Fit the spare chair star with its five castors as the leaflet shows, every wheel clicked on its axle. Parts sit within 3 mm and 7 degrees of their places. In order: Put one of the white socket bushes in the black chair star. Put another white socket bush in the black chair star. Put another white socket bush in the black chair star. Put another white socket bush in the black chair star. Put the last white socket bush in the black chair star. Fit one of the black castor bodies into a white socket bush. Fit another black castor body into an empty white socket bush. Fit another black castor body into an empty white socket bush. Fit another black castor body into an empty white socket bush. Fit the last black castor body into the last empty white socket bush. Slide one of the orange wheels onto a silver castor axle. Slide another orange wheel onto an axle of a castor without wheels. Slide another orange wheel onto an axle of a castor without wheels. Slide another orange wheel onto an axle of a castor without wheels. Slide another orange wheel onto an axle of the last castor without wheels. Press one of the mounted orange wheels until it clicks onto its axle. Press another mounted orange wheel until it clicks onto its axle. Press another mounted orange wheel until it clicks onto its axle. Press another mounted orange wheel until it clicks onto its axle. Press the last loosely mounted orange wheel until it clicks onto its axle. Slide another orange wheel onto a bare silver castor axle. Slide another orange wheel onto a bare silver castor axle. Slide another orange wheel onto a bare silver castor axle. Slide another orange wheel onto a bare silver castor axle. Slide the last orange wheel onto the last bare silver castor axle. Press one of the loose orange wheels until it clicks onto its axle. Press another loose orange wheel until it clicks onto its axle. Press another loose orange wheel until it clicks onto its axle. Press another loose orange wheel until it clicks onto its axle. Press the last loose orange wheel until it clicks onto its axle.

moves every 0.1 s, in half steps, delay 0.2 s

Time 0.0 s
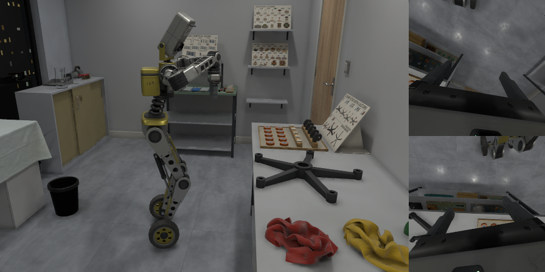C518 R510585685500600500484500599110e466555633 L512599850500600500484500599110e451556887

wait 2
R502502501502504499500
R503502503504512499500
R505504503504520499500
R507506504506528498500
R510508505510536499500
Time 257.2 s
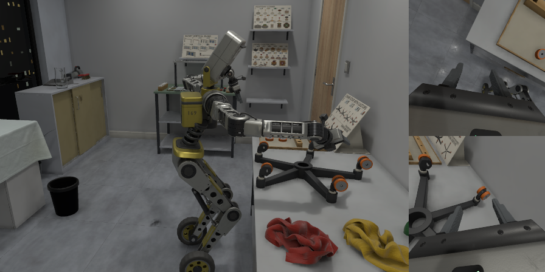C518 R641614570570546555571444457068e532587552 L561616805537593505513500401062e471582803

R465520620467464481500
R465520627467462481500
R465520627467460481500
R465520627464460480500
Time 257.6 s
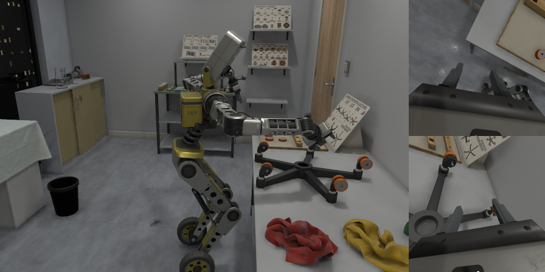C518 R635618592563550559570430485068e529587552 L561616805537593505513500401062e471582803

R464520625464462480500
R464520625467462481500
R464522625467462481500
R464522625466462479500e566508521
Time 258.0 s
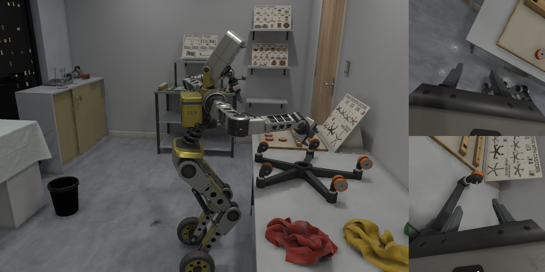C518 R627622622552559562555421528068e535588553 L561616805537593505513500401062e471582803

R466520624466462479500
R466520622464462480500
R466522622464462480500
R466520622466462479500
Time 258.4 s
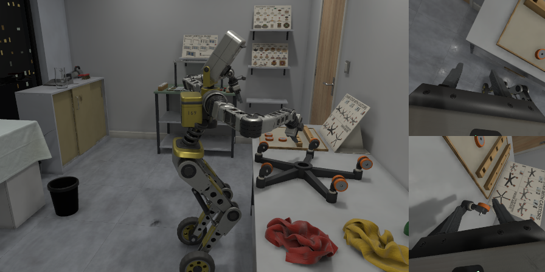C518 R619627649544567559531427561068e551591559 L561616805537593505513500401062e471582803

R466520622466462479500e602502583
R465520620467462481500 Le500500500
R467520620465462482500
R468520622466462479500
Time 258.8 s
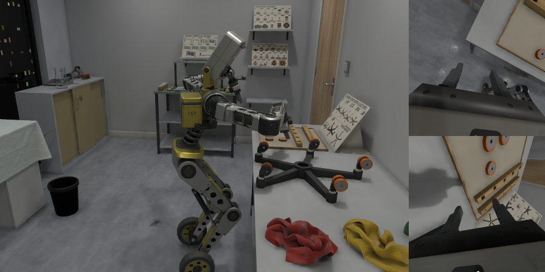C518 R612631672540575554504440580068e567592571 L561616805537593505513500401062e471583803

R468522622466462479500
R468520622466462479500
R466518622466460479500
R467520620467462481500
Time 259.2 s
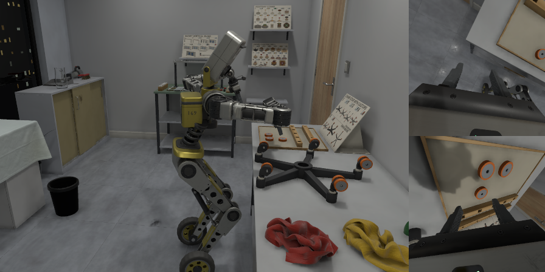C518 R605636702537582543468468589068e588589606 L561616805537593505513500401062e471582803

R471520612469466483500
R477522593474470485500
R485522570482478489500
R494520542489488493500
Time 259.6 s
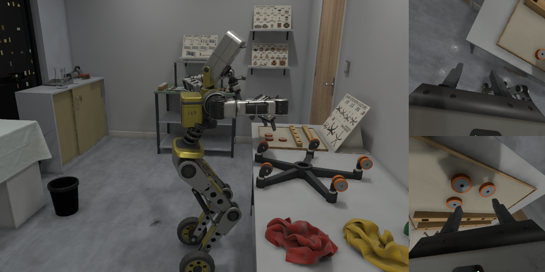C518 R599640723538586534446492583068e590586631 L561616805537593505513500401062e471582803

R500514519497494497500
R502508506
hold
R500500500500500500500
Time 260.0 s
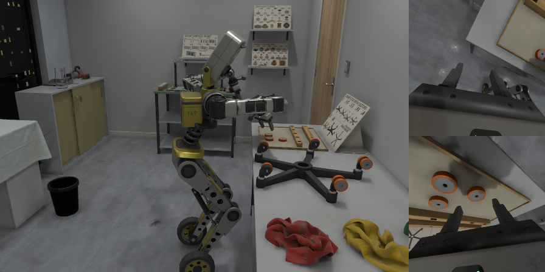C518 R598644731540587531439500579068e588586644 L561616805537593505513500401062e471582803

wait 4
R501504502
R503512503
R508526506
R511534509
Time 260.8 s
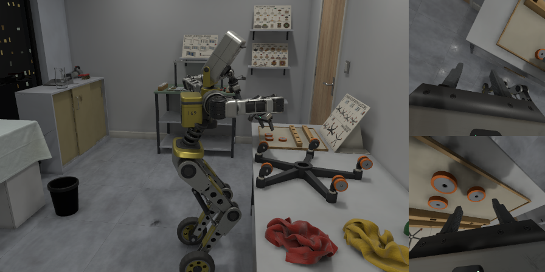C518 R598644731540586531439500579068e588587644 L561616805537593505513500401062e471582803

R512538511
R511536509
R508528506
R506516504500500500460
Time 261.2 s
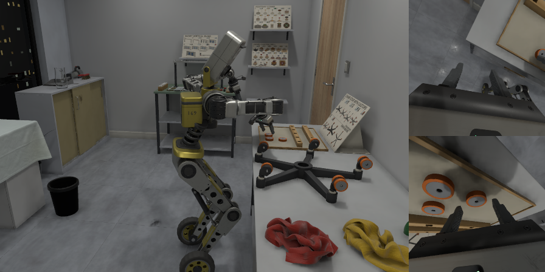C518 R601652733540587531439500579068e587591646 L561616805537593505513500401062e471582803

R503508503500500500460
R501504502500500500460
R500502500500500500490
R500502500500500500490
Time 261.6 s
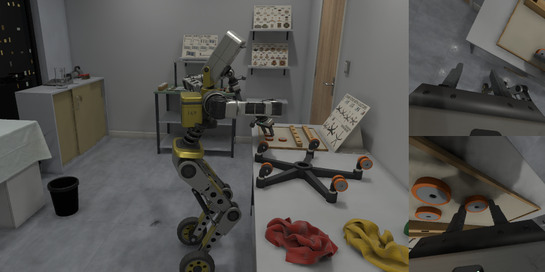C518 R602655734540587531439500579049e587592647 L561616805537593505513500401062e471582803

R500502500500500500490
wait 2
R500492500
R499480496
R497454484503504503500
R492432469504508507500
R488414449508512512500
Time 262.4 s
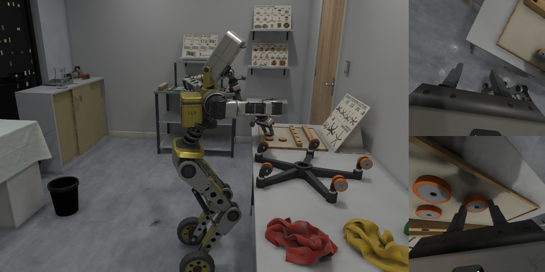C518 R602652733540587531439500579049e588590645 L561616805537593505513500401062e471582803

R485406433511516515500
R484402425512520517500
R483400421512520517500
R485404419512520517500
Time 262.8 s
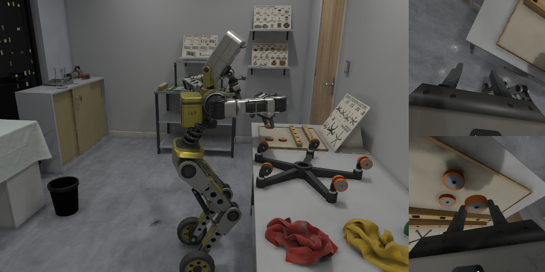C518 R599633722535588533447489584049e590580630 L561616805537593504513500401062e471582803

R483412415512520519500
R485430408516522522500
R487446401518526524500
R490468390519528526500
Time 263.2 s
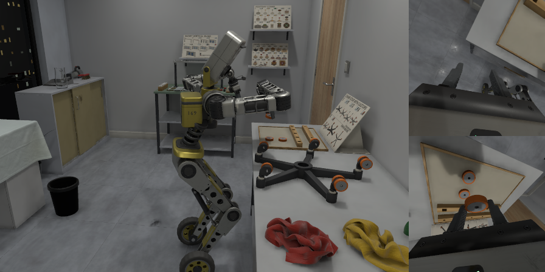C518 R596613704529588537463474589049e588575610 L561616805537593504513500401062e471582803

R489484382519530527500
R490494377520530529500
R489498375520530529500
R489500373519530527500
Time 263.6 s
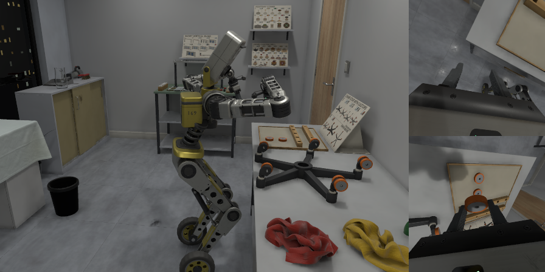C518 R593607680521587545488456589049e577580583 L561616805537593504513500401062e471582803

R489500373519530526500
R485500375519528527500
R479500376519528527500
R472498379519528526500
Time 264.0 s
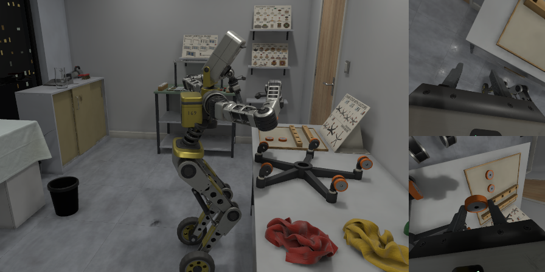C518 R591607653515583554517444581049e551586560 L561616805537593504513500401062e471582803

R464498381519530526500
R456498382519530527500
R452498383520530529500e364492495
R454498382520530529500e380500507
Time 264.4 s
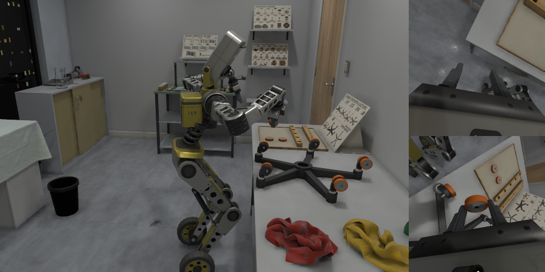C518 R585606631513578561540439568049e527585551 L561616805537593504513500401062e471582803

R460498381521530527500
R465500379519530527500
R470502379520530529500
R475512382519528527500
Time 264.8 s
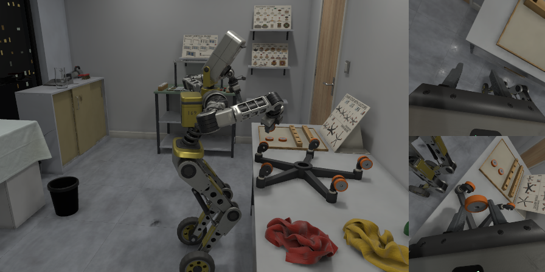C518 R575606603513569571568442544049e497583553 L561616805537593504513500401062e471582803

R478526385519528526500
R482544390518526524500
R482562399516524522500
R485578406515522520500
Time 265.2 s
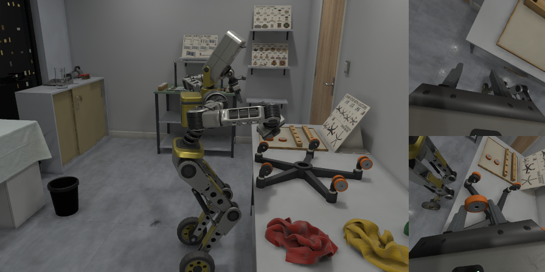C518 R570609578516561578585452520049e492581555 L561616805537593504513500401062e471582803

R486588410513522521500
R485590414512522519500
R486586423510520518500
R488570443509516516500
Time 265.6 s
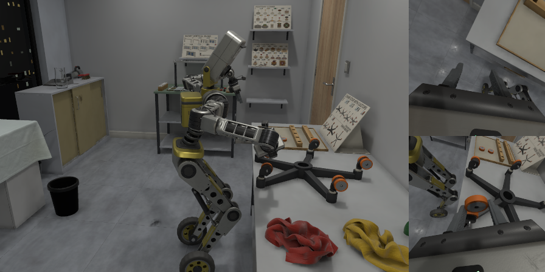C518 R566625559520554581593464501049e497583553 L561616805537593504513500401062e471582803

R493552466506512511500
R499530492502506506500
R501514510501502504500e496510499
R502504514e489506504
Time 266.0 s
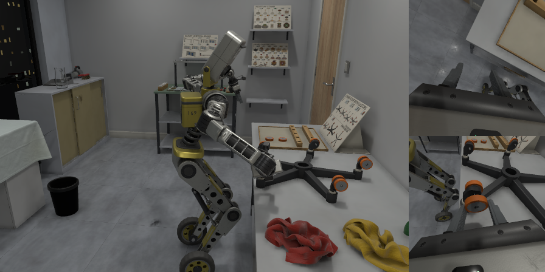C518 R564638549524551583596473489049e504585552 L561616805537593505513500401062e471582803

R501502510e490500503
hold
hold
R500500500
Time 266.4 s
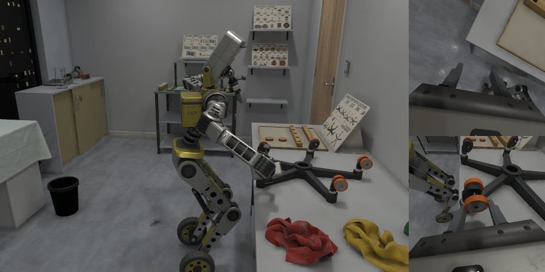C518 R565640551524551583596474488049e503586552 L561616805537593505513500401062e471582803

hold
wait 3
R501500508
R500498515
R501498516
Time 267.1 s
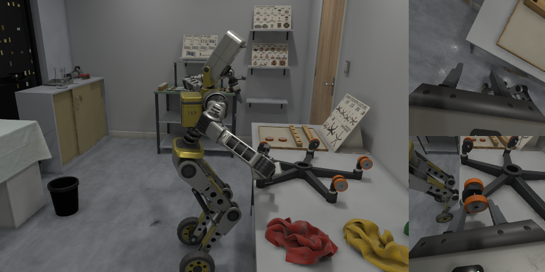C518 R565640552524551583596474488049e502585552 L561616805537593505513500401062e471582803

R501500516
R501500516
R502500514
R503500510
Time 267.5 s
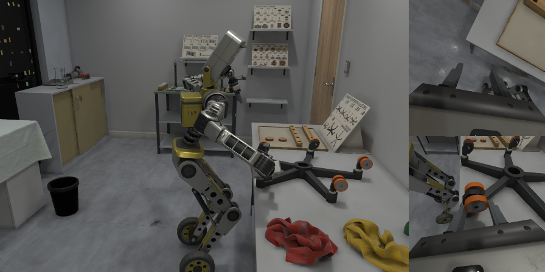C518 R565640555524551583596475488049e501585552 L561616805537593505513500401062e471582803

hold
hold
hold
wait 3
R500500500500500500515
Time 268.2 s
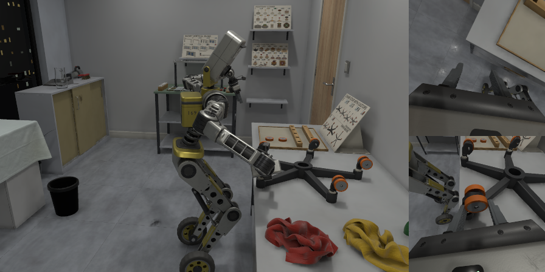C518 R565640556524551583596474488049e500585552 L561616805537593505513500401062e471582803

hold
hold
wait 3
R498494492
R495488483
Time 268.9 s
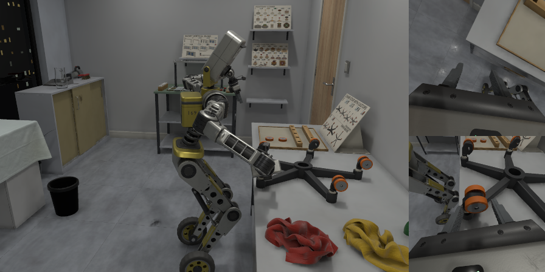C518 R565640556524551583596474488064e500585552 L561616805537593505513500401062e471582803

R491480471499500498500
R490472468497498497500
R494464496492492494500
R501460535488486489500
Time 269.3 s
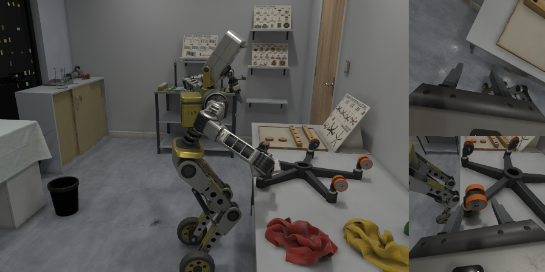C518 R564637553524551583596474488064e500585552 L561616805537593505513500401062e471582803

R509456575482480483500
R516458602476476478500
R519464618474474477500
R519474620474472477500
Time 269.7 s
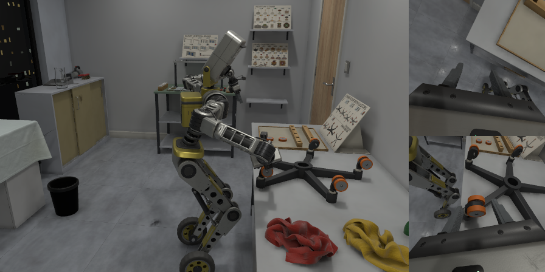C518 R565628562520558579593464503064e492581555 L561616805537593505513500401062e471582803

R522484621474472477500e492504502
R526492622474472477504e509510495
R536498619473472475500
R547502613473470475500
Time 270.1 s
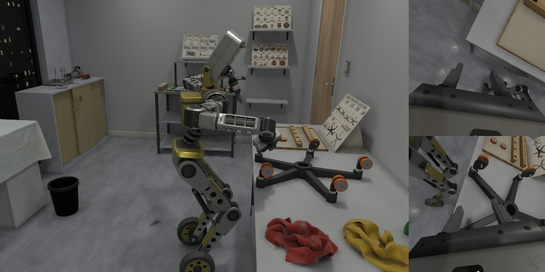C518 R569623584516569570584453527064e489581556 L561616805537593505513500401062e471582803

R558504609475470474500
R568504606476472476500
R568504606476474476500
R564502610476474476500
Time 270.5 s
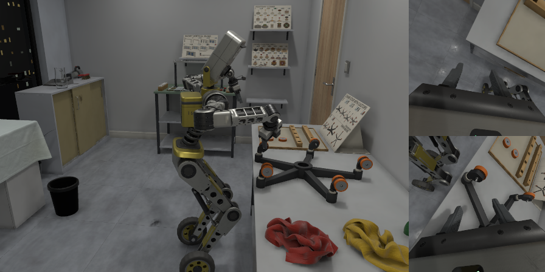C518 R580623611516581557564448557068e509583551 L561616805537593505513500401062e471582803

R556502615476476478500
R544502618479478480500
R533500622479478481500e654516560
R521500624479478481500e648504583
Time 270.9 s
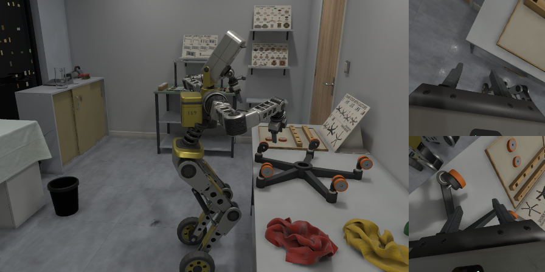C518 R593624635519587545543451576068e542588555 L561616805537593505513500401062e471582803

R508500623478476478500
R492502620476474476500
R479504618474474477500
R475510617474472477500
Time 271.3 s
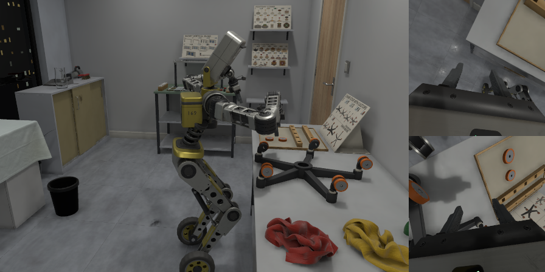C518 R596624658524590536525459588068e566589570 L561616805537593505513500401062e471583803

R478520614474472477500
R485532612476472476500
R497544610476472476500
R509554606476474478500
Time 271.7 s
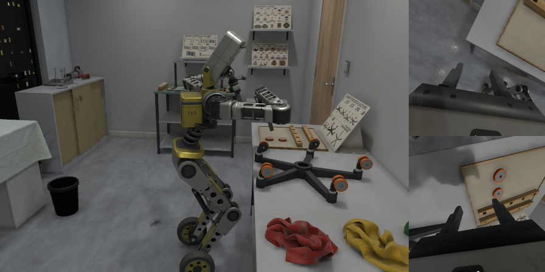C518 R591627686536591522497478597068e588585608 L561616805537593505513500401062e471583803

R515558592479478481500
R517556574485482486500
R515544548491488490500
R510528524496492495500
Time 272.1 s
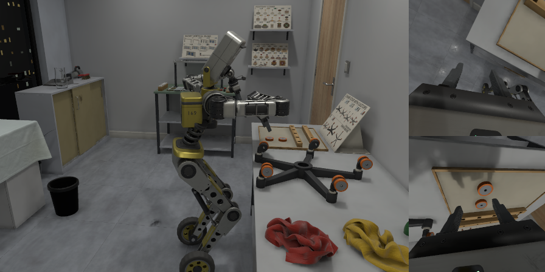C518 R593639707546588514478496597068e590587633 L561616805537593505513500401062e471583803

R505514509
hold
hold
hold
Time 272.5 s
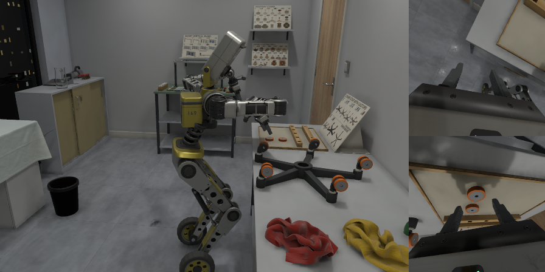C518 R595644712549586513473500596068e589588636 L561616805537593505513500401062e471583803

hold
R503506501
R505514503
R509524503
R514534504
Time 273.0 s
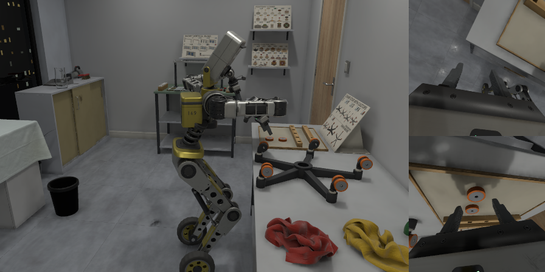C518 R596645713548586514473500596068e589589636 L561616805537593505513500401062e471583803

R516540503
R514538504
R509526503
R505514503500500500460
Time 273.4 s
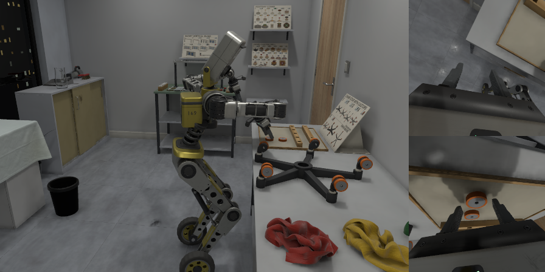C518 R599653713548586514473500596068e589593637 L561616805537593505513500401062e471583803

R503506501500500500460
R503504501500500500460
R503502501500500500490
R502502499500500500490
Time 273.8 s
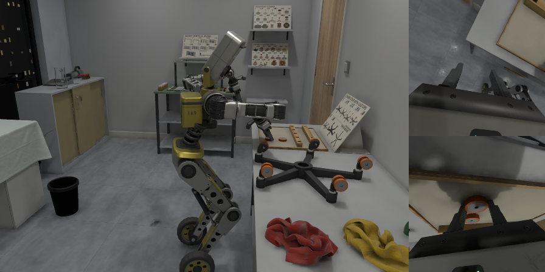C518 R600655714548586514473500596049e589594637 L561616805537593505513500401062e471583803

R500502500500500500490
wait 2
R502492499
R501478496501502502500
R501446489504506505500
R503418482507512510500
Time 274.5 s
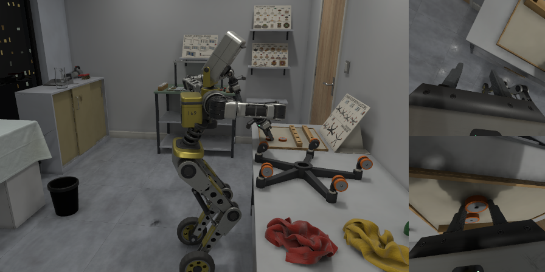C518 R600653714548587514474500596049e589593637 L561616805537593505513500401062e471583803

R504398473511516513500
R504388467514518517500
R505384463516520518500
R502390461516522518500
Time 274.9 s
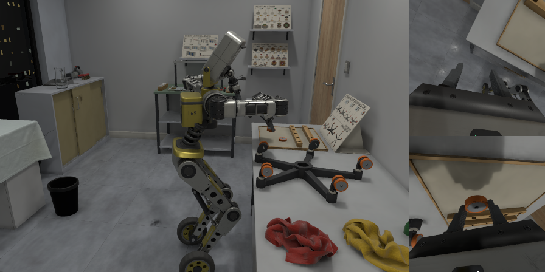C518 R600632708541590516485490598049e590583628 L561616805537593504513500401062e471583803

R498406454517524522500
R493426446521528525500
R487448433524532528500
R481468422525534532500
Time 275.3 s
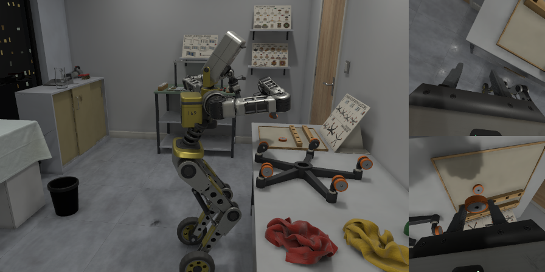C518 R600612698530593522505475597049e589577616 L561616805537593504513500401062e471583803

R475486416528538535500
R474498412531540536500
R473500410531542536500
R473500408531542536500
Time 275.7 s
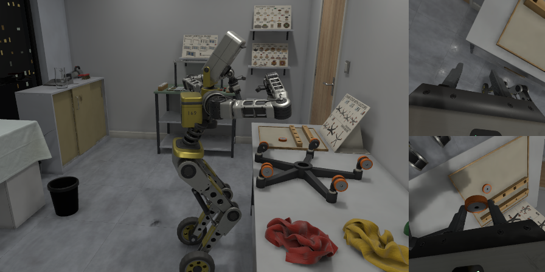C518 R595607681515592536538461584049e583583594 L561616805537593504513500401062e471583803

R473500410531540538500
R473498410531540538500
R475498409531540536500
R475498409531540536500
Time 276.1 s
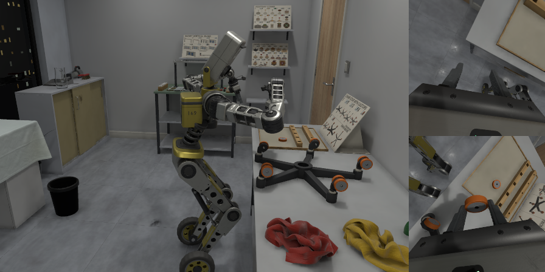C518 R589607661505584554572460557049e565590569 L561616805537593504513500401062e471583803

R476504413531540536500
R475514416527538533500
R474534420524534530500
R474552424524530528500
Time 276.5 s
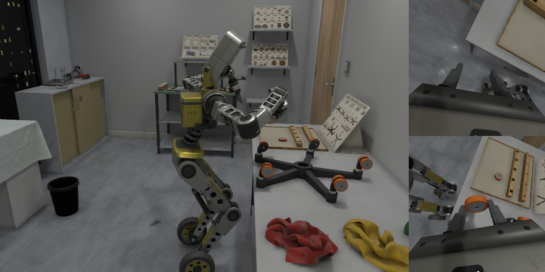C518 R584608642503571570593472524049e535587553 L561616805537593504513500401062e471583803

R472572431521526525500
R471586436517524520500e424466505
R471592442514522519500e445480505
R473588448514520517500
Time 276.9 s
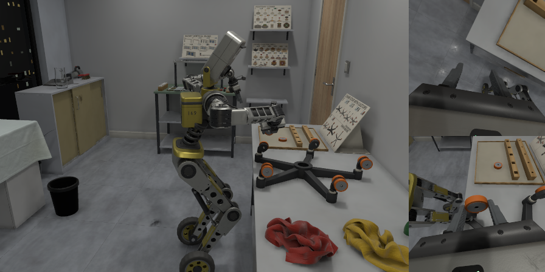C518 R579620629505561579599487504049e515579551 L561616805537593504513500401062e471583803

R476574466511514513500
R484552484507510510500
R492530502
R499514515501502502500
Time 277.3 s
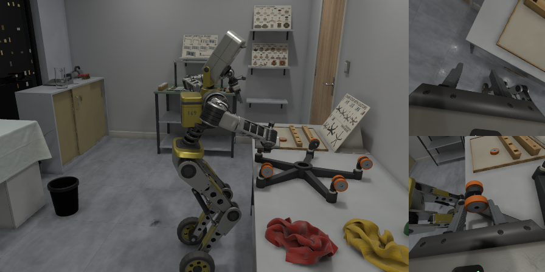C518 R573638619510553584599499489049e507576552 L561616805537593505513500401062e471582803

R501504516
R502500512
hold
hold
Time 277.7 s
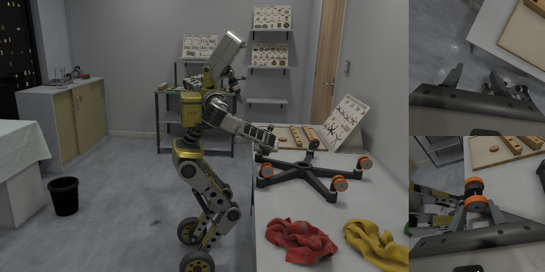C518 R573640622510553584599500488049e509577552 L561616805537593505513500401062e471582803

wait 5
R501500504
R502498508
R503498510
R503498510
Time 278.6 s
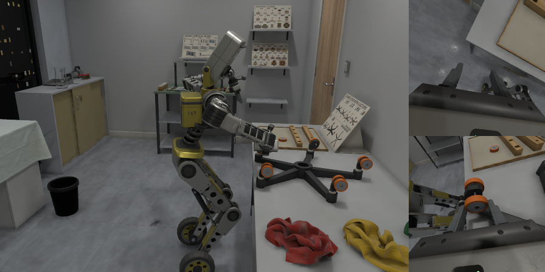C518 R573640623510553584599500488049e509577552 L561616805537593505513500401062e471582803

hold
hold
hold
hold
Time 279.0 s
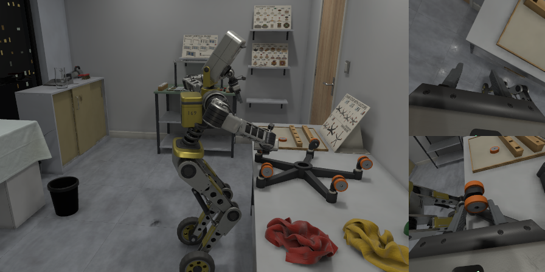C518 R574639624510553584599500488049e510577551 L561616805537593505513500401062e471582803

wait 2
R501502502
R501502508
R500500515
R500500515
R502500514
hold
